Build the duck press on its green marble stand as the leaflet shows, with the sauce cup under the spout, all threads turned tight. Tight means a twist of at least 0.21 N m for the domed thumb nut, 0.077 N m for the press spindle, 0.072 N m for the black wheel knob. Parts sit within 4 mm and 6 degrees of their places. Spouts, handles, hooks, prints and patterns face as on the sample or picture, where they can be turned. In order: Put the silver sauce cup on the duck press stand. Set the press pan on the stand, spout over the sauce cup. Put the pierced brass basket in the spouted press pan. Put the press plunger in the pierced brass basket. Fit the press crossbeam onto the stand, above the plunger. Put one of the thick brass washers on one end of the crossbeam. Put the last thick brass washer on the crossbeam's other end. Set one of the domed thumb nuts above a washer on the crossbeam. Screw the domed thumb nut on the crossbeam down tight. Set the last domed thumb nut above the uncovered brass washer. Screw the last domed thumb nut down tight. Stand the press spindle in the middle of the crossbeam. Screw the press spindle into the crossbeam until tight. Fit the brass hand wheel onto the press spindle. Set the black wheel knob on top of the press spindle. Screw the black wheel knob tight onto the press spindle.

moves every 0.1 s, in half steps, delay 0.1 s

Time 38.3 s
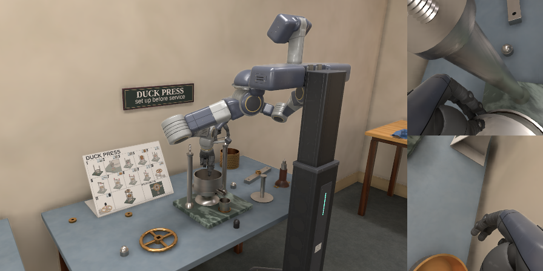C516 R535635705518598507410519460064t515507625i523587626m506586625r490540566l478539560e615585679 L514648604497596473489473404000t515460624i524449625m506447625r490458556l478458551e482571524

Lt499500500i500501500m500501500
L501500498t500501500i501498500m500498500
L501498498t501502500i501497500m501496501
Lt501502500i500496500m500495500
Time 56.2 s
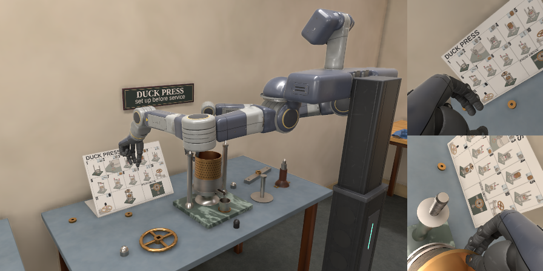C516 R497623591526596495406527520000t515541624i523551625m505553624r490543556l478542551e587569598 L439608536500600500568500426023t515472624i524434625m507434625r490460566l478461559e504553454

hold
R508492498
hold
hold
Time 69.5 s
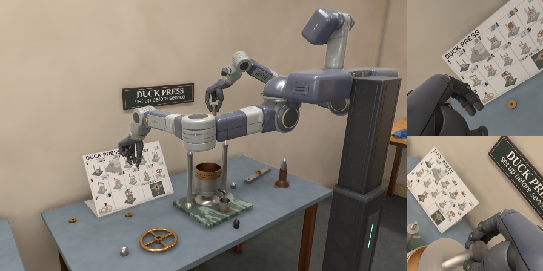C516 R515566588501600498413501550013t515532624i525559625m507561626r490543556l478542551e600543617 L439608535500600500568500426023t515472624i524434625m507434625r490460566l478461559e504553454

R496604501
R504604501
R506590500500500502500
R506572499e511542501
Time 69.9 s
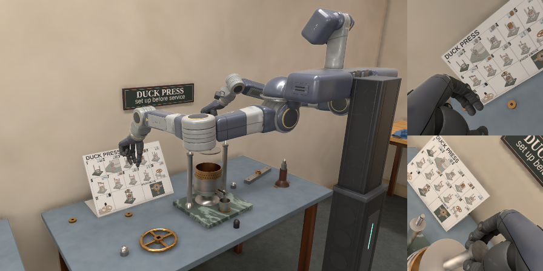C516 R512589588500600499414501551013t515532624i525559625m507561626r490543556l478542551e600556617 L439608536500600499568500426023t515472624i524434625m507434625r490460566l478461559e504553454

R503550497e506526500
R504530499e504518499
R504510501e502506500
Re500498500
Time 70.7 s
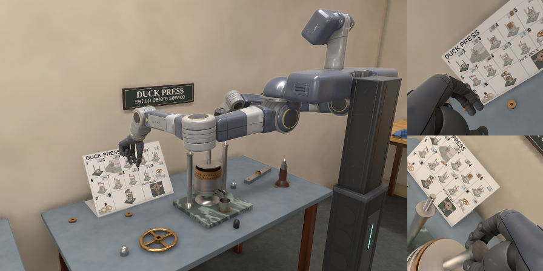C516 R512604588500600499414500551013t515532624i525559625m507561626r490543556l478542551e602564617 L439608536500600500568500426023t515472624i524434625m507434625r490460566l478461559e504553454

R506496499500500502500t503522492
R505500497503500503500
R505502497505500503500
R505502497
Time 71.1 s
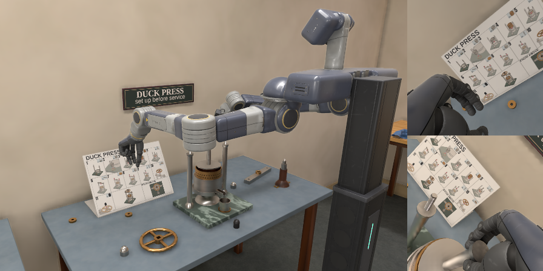C516 R512605588499600500414499551013t515531624i525559625m507561626r490543556l478542551e602564617 L439608536500600500568500426023t515472624i524434625m507434625r490460566l478461559e504553454

R505504497500500502500
R504504499500500502500
R504502501
R504500499
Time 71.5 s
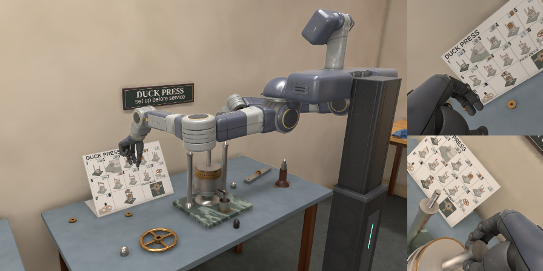C516 R512607587498600502414497551013t515531624i525559625m507561626r490543556l478542551e602566617 L439608536500600500568500426023t515472624i524434625m507434625r490460566l478461559e504553454

R504498499
R504494499
hold
hold
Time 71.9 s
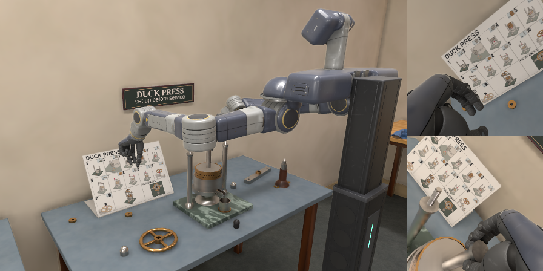C516 R512608587497600502414497551013t515531624i525559625m507561626r490543556l478542551e602566617 L439608536500600500568500426023t515472624i524434625m507434625r490460566l478461559e504553454

hold
hold
R506490499m499485492
hold
hold
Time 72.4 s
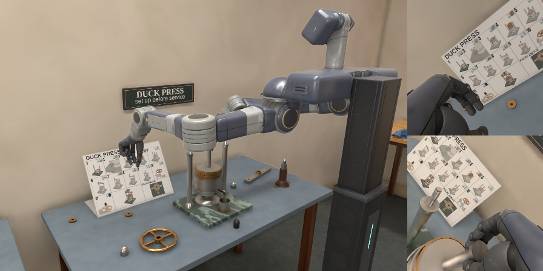C516 R512608587497600502414497551013t515531624i525559625m507561626r490543556l478542551e602566617 L439608536500600500568500426023t515472624i524434625m507434625r490460566l478461559e504553454

hold
R504504499
R504518499e500506498
R504534499e501516496
R502544500e503522495
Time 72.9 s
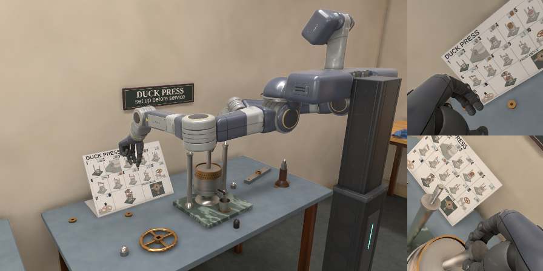C516 R513609587498600502414497551013t516531624i525559625m508561626r490543556l478542551e603567617 L439608536500600500568500426023t515472624i524434625m507434625r490460566l478461559e504553454

R504552499e502524493
R504554499e504524493
R504546499e502522491
R504536499e500518492
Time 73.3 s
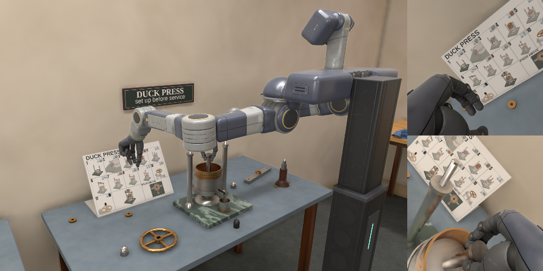C516 R512623587498600502414497551013t516531624i525559625m508560626r490543556l478542551e604573616 L439608536500600500568500426023t515472624i524434625m507434625r490460566l478461559e504553454

R502522500e499512494
R504510499e499506496
R504500499e498500499
hold
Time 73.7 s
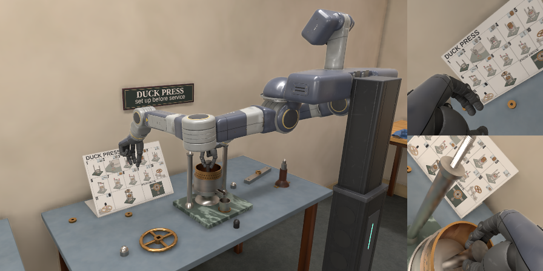C516 R512630587498600502414497551013t516531624i525559625m508560626r490543556l478542551e604576615 L439608536500600500568500426023t515472624i524434625m507434625r490460566l478461559e504553454

hold
hold
R504498499t501511497i499496499m499492497
R504496501t500501500i500500501m500499500
R504494501t500499500i500502500m500502500
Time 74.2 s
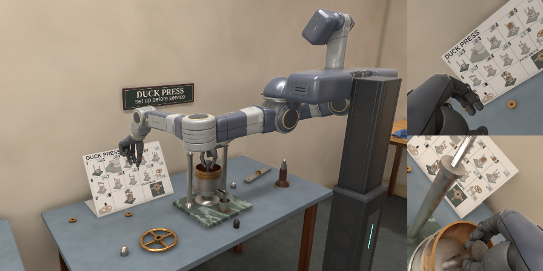C516 R512630587497600502414497551014t516531624i525559625m508561626r490543556l478542551e604576615 L439608536500600500568500426023t515472624i524434625m507434625r490460566l478461559e504553454

Rt500498499i500502499m500503499
R504494499t500497499i500503499m500503499
R504494499t500493500i500509500m500508500r500499502l500499501
R504488499t500485500i499517500m499515500r500497503l501497503
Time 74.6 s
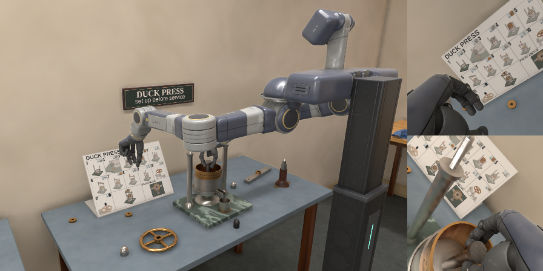C516 R512629587497600502414497551021t516528624i525562625m508564625r490543556l478542551e604576615 L439608536500600500568500426023t515472624i524434625m507434625r490460566l478461559e504553454

R504476499t499488500i499515500m499514500r500498506l500499504
R502460500r500499504l501499503
R502450500l501500506
R504452499r500500502e493474506
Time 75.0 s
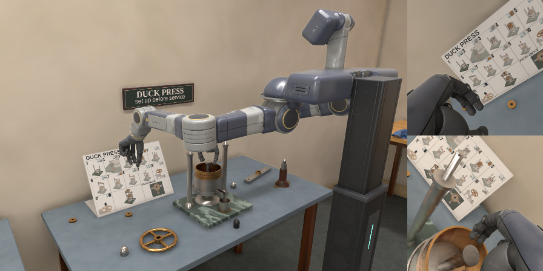C516 R512623587497600502414497551049t515515624i524579625m507579626r490540561l478540555e604574616 L439608536500600500568500426023t515472624i524434625m507434625r490460566l478461559e504553454

R504462499r500500502
R504478501r500500502
Rr500500502
Rr500500502
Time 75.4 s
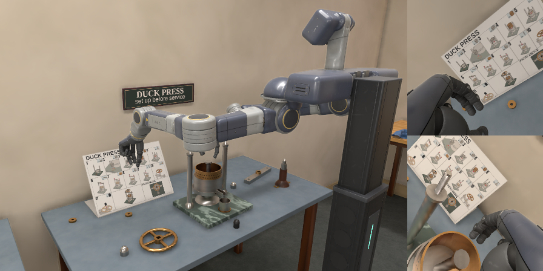C516 R512616587497600502414497551050t515514624i524579625m507580626r490540563l479539559e603570617 L439608536500600500568500426023t515472624i524434625m507434625r490460566l478461559e504553454

Rr500500502
hold
hold
R502500500
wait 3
Rt500499501i500502501
Rt500494501i499508501m499504500r500500504l500499501
Rt500485501i498514501m499513501r499501525l501497514
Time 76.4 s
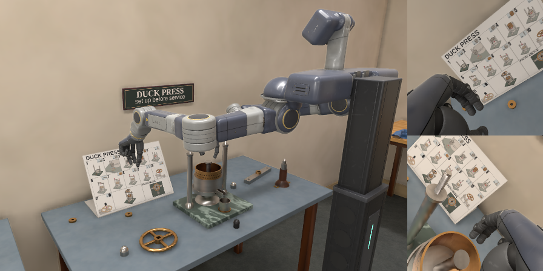C516 R512617587497600502414497551051t515513625i524580626m507580626r490540566l479540559e603570617 L439608536500600500568500426023t515472624i524434625m507434625r490460566l478461559e504553454

Rt500478499i497521499m498521500r497526550l499508537
Rt500480498i498519498m498522500r495552551l495541546
Rm498514499r498563528l491561530
Rr500537507l494552507
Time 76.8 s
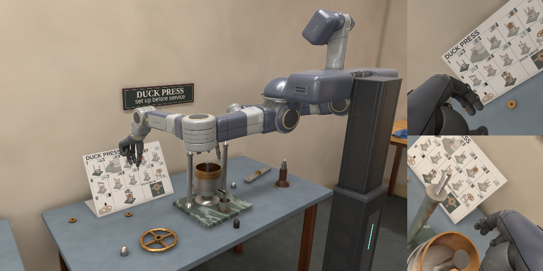C516 R512617587497600502414497551096t515490624i521604625m505603626r486575622l476561606e603570617 L439608536500600500568500426023t515472624i524434625m507434625r490460566l478461559e504553454

Rr502518498l498528494
Rr501508498l500512494
R509492496500504500500t500507501i500492501m500492499r500495499l501491504
R520478489500508500500t500511501i500488501m500488499r500490499l501490505e498486499
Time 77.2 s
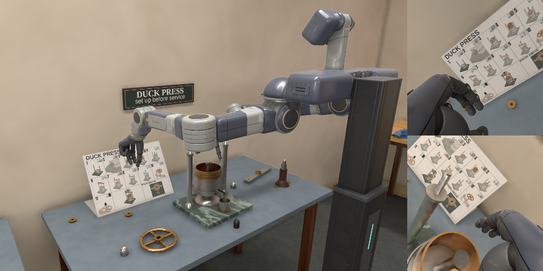C516 R513616587498600502414497552096t515488623i521606624m504606626r488605622l472602604e603570617 L439608536500600500568500426023t515472624i524434625m507434625r490460566l478461559e504553454

R540468479500512500500t500515501i500486501m500488500r500488500l500489504e503486503
R567466470500514500500t500512500i500488500m500487500r500488500l500494501e511492510
R584468466500514500500t500512500i500488500m500487501r500488500l500494501e518500514
R593468468500512500500t500503500i500499500m500499500r500495500l500499500e518500512
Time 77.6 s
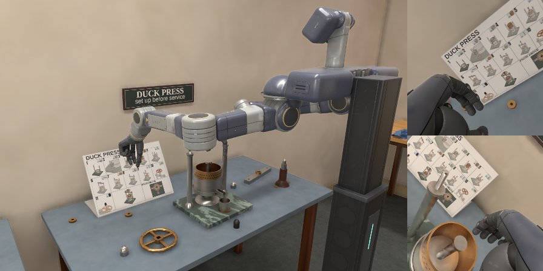C516 R523610582497600502420497559069t515505624i521588626m504589625r488589622l473587609e604568618 L439608536500600500568500426023t515472624i524434625m507434625r490460566l478461559e504552454

R598478481500512498500t501511500i500496500m500498500r500496500l500498500e527504518
R600492503500510498500t501500500i500500499l500498500e546510525
R590512530498508499500t500508500i500494500m500495500e568516532
R573532558t499500500i500497500m500497500e589520535
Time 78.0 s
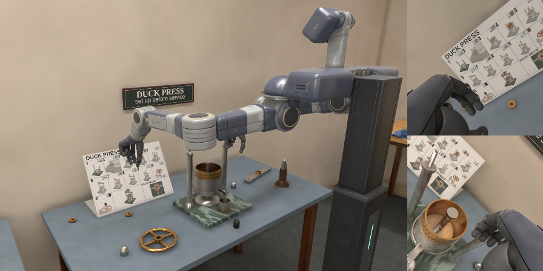C516 R544607581497600502425496566058t516512625i521584625m504585625r488583622l473584609e612569622 L439608535500600500568500426023t515472624i524434625m507434625r490460566l478461559e504552454

R557542576t500506500i500496501m500499500r500499500e603520531
R548548583t500498500i499500500m500498500e605516523
R544550582500498498500i500501500
R541548580
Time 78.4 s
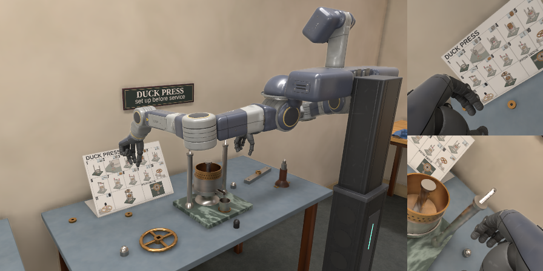C516 R555617598498600501425498567052t515514625i521581626m504583625r488582622l473584609e634573630 L439608536500600500567500426023t515472624i524434625m507434625r490460566l478461559e504552454

R540548583e593506501
R540550585e586500497
R540550585500498500500e578500490
R540548583e569498488
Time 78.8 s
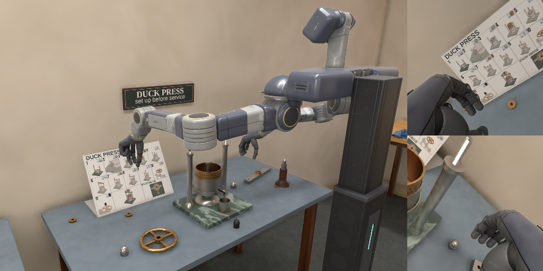C516 R563628616499600501425499566054t515512625i521582626m504582625r488582622l473584609e655575630 L439608536500600500568500426023t515472624i524434625m507434625r490460566l478461559e504552454

R542548582e557496488
R542548582500500500500
R540548583500498500500
R540550583
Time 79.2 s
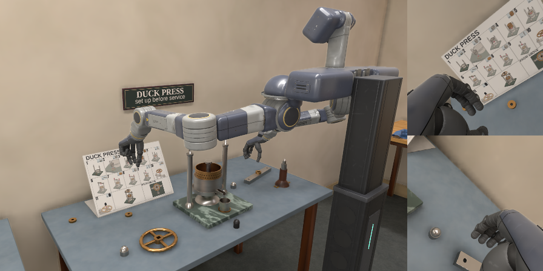C516 R572639635499600500424499565054t515512625i521582626m504582625r488582622l473584609e669575628 L439608536500600500568500426023t515472624i524434625m507434625r490460566l478461559e504552454

R540550585e520490497
R540550583500500500500
R538548583500498500500
R537550581
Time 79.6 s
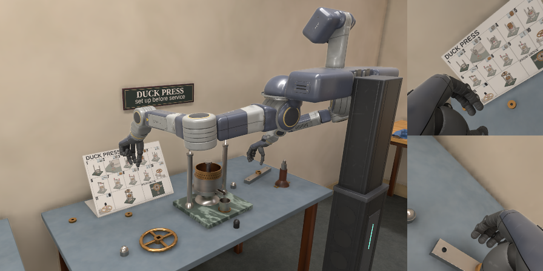C516 R579649652499600500423500564054t515512625i521582626m504582625r488582622l473584609e674573627 L439608536500600500568500426023t515472624i524434625m507434625r490460566l478461559e504552454

R535548574
R530544562e476488512
R524536545e474490513
R513528526502498500500e481504505
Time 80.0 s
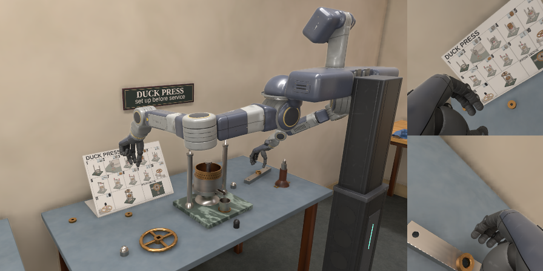C516 R587661670500600500423500564054t515512625i521582626m504582625r488582622l473584609e672571629 L439608536500600500568500426023t515472624i524434625m507434625r490460566l478461559e504552454

R507520511
R502510501500500500500
hold
R501498498
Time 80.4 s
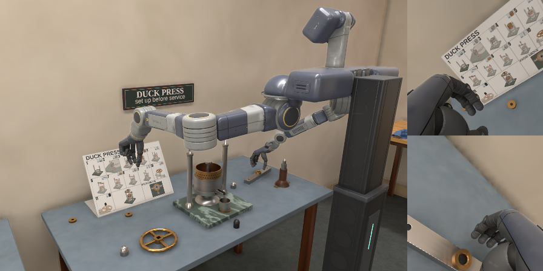C516 R588665672500600500422500563054t515512625i521582626m504582625r488582622l473584609e669571629 L439608536500600500568500426023t515472624i524434625m507434625r490460566l478461559e504552454

hold
hold
R501498498
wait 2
R500508498
R500520498
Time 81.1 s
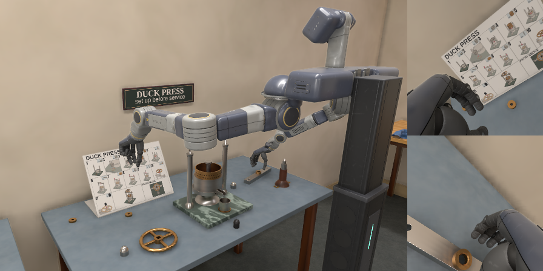C516 R588665672500600500422500563054t515512625i521582626m504582625r488582622l473584609e669571629 L439608536500600500568500426023t515472624i524434625m507434625r490460566l478461559e504552454

R500530498
R501536498
R501534498
R501528498
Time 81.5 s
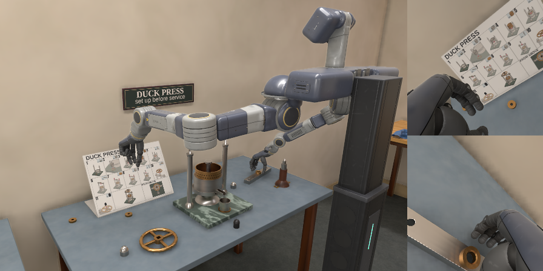C516 R587672672500600500422500563054t515512625i521582626m504582625r488582622l473584609e667575628 L439608536500600500568500426023t515472624i524434625m507434625r490460566l478461559e504552454

R502520500
R501514498
R502508500
hold
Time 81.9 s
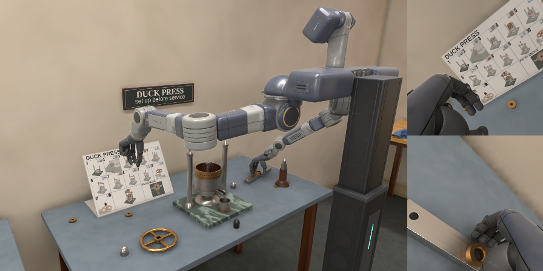C516 R587676672500600500422500563054t515512625i521582626m504582625r488582622l473584609e665579627 L439608536500600500568500426023t515472624i524434625m507434625r490460566l478461559e504552454

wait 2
Rt500505500i500495500m500495500r500495500l500496500
R501500498
Ri500495500m500495500r500495500l500496500
Rt500504500i500495500m500495500r500495500l500496500
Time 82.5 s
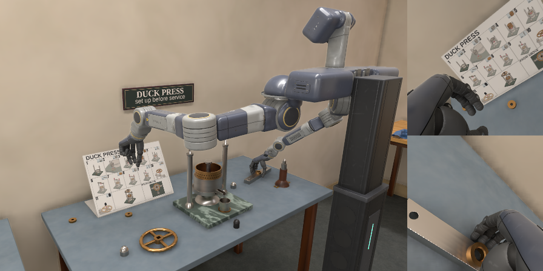C516 R587677672500600500422500563047t515515625i521578626m504578625r488578622l473581609e664579627 L439608536500600500568500426023t515472624i524434625m507434625r490460566l478461559e504552454

Rt500504500i500495500m500495500r500495500l500496500
Rt500504500i500494500m500495500r500495500l500496500
Rt500504500i500494500m500495500r500495500l500496500
Rt500505500i500494500m500495500r500495500l500495500
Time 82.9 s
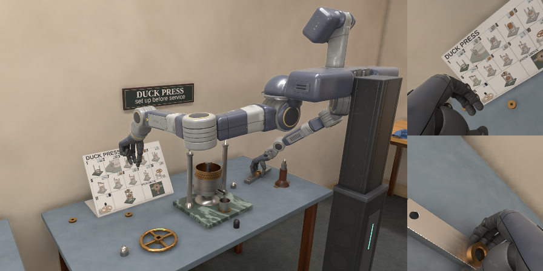C516 R587677672500600500422500563037t515520625i521572626m504572625r488572622l472576609e664579627 L439608536500600500568500426023t515472624i524434625m507434625r490460566l478461559e504552454

Rt500505500i500499500m500498500r500495500l500495500
Rt500509498i500495499m500498499r500498500l500493500
Rt502526492i499486496m500493497r500496499
Rt504541483i499477492m500489496r500493498
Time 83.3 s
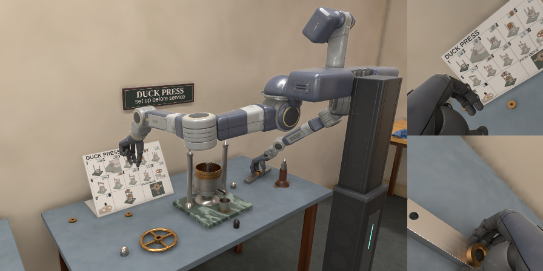C516 R587677672500600500422500563033t515522625i521569626m504570626r488569622l472570609e664579627 L439608536500600500568500426023t515472624i524434625m507434625r490460566l478461559e504552454

Rt505543480i499475491m501487495
Rt505544480i499474490m501486495r501492498l500498500
hold
Rm500485495l500498500
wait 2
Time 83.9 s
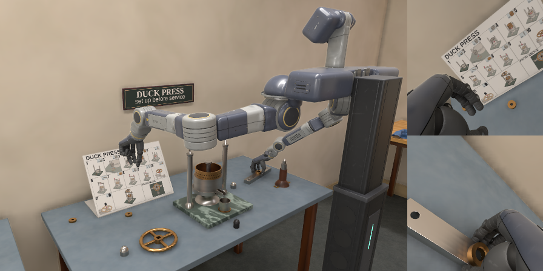C516 R587677672500600500422500563029t515524624i519569625m504569625r488569622l472565609e664579627 L439608536500600500568500426023t515472624i524434625m507434625r490460566l478461559e504552454

R502478500e502482508
R501454498
R491420490500500502500
R485392473500498500500
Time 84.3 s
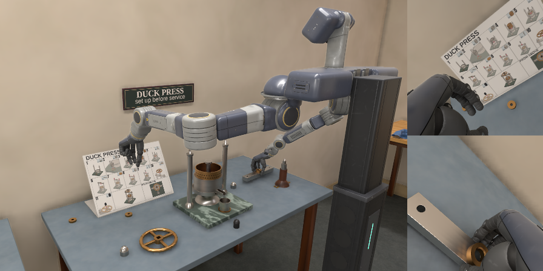C516 R587672671500600500422500563029t518524625i518569625m503568625r488566622l472564609e666576628 L439608536500600499567499426023t515472624i524434625m507434625r490460566l478461559e504552454

R478384456502496500500
R476392448502496500500t501544479i502473490m501488495e520456507
R473398445500496500500e509454510
R473398445498496500500e504454509
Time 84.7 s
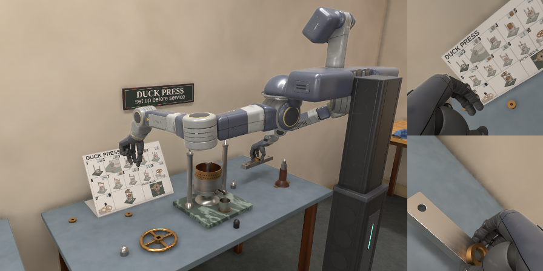C516 R583652663500600500421500561029t518524625i518569625m503568625r488566621l472564609e673567629 L439607536500600499568500426023t515472624i524434625m507434625r490460566l478461559e504552454

R473400445498494500500t500544479e500456508
R473402445500494500500e497448511
R475400442e488450511
R473400443500496500500e484448510
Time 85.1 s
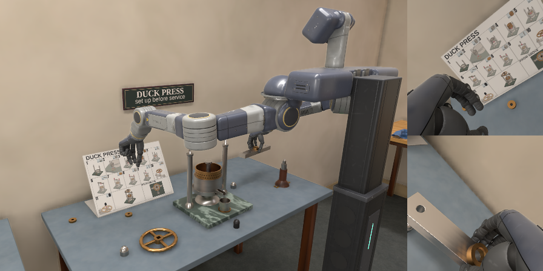C516 R577630650500600500419500558029t517524625i519569625m503568625r488567622l472564609e675558631 L439608536500600499568500426023t515472624i524434625m507434625r490460566l478461559e504552454

R473400445500494500500e482442511
R475402444500494500500t500544479e478444510 Le495504505
R475402444500496500500e475444506
R474400447500496500500e470444506
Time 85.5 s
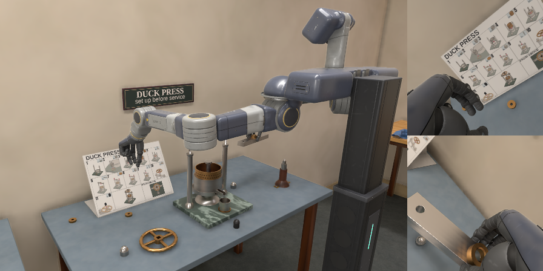C516 R571609638500600500417500555029t517524624i519569625m503568625r488567622l472564609e672546632 L439608536500600499568499426023t515472624i524434625m507434625r490460566l478461559e504552454

R473400445500494500500e468446504
R476402446t499543480r500494498e468452502
R479412452500496500500e468478504
R481426459e469492506
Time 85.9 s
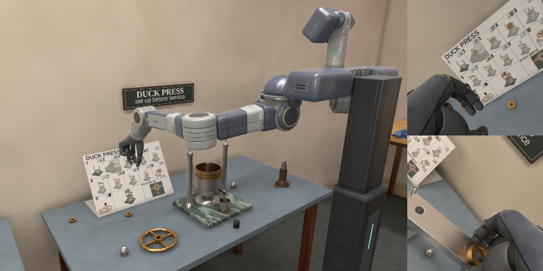C516 R565590626501600500415500553029t516524624i519569625m503568625r488567622l472564609e665535633 L439608536500600499568500426023t515472624i524434625m507434625r490460566l478461559e504552454

R487446472500498502500e476486502
R494462483500498502500e485486500
R499478490e492494500
Re496498501
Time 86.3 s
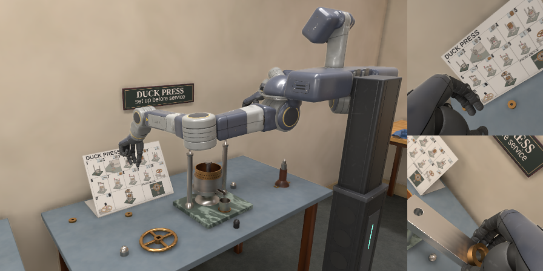C516 R562581621500600500414500551029t515524624i519569625m503569625r488568622l472564609e661533634 L439608536500600499568500426023t515472624i524434625m507434625r490460566l478461559e504552454

hold
hold
hold
Re493518504
Re492538508
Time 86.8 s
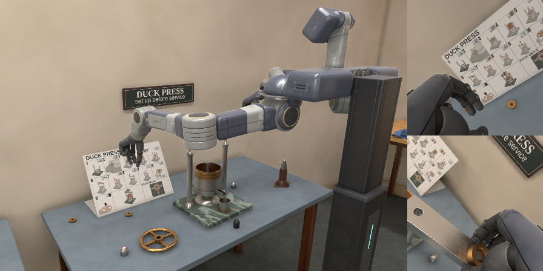C516 R562581621500600500414500551029t515524624i519569625m503569625r488568622l472564609e660533634 L439608536500600499568500426023t515472624i524434625m507434625r490460566l478461559e504552454

Re487542507
hold
hold
hold
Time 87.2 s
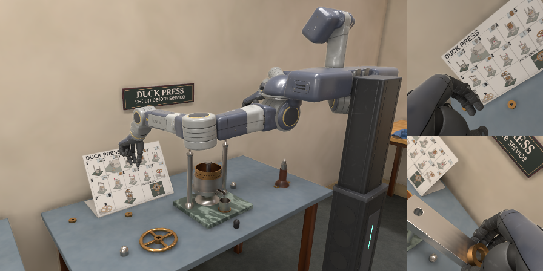C516 R562581621500600500414500551029t515524624i519569625m503569625r488568622l472564609e659540635 L439608536500600499568500426023t515472624i524434625m507434625r490460566l478461559e504552454

hold
B500502499
B500508496
B501517493
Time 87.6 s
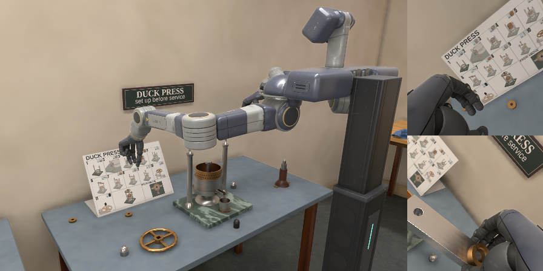C516 R562581621500600500414500551029t515524624i519569625m503569625r488568622l472564609e659540635 L439608536500600499567500426023t515472624i524434625m507434625r490460566l478461559e504552454

B501526489
B501534485
B502540482
R499490494 B503546480
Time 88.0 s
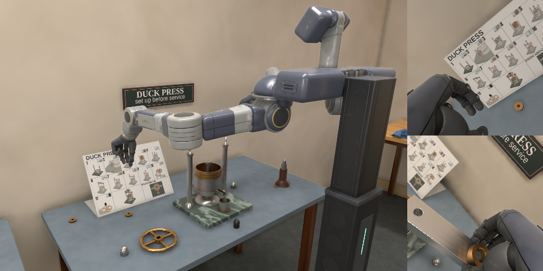C516 R557581616500600500416500554029t515524624i519569625m503569625r488568622l472564609e654540627 L430607536500600499564500423023t515472624i524434625m507434625r490460566l478461559e494552452

B503551478
B503556475
B504559473
B504561473
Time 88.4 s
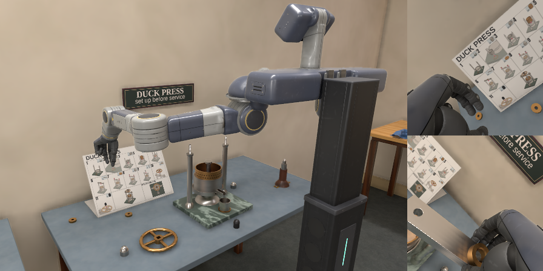C516 R545581607500600500420500560029t515524624i519569625m503569625r488568622l472564609e644540612 L413608536500600499559500419023t515472624i524434625m507434625r490460566l478461559e471552448

R499492496 B504562473
B503562472
B503561473
B504558474
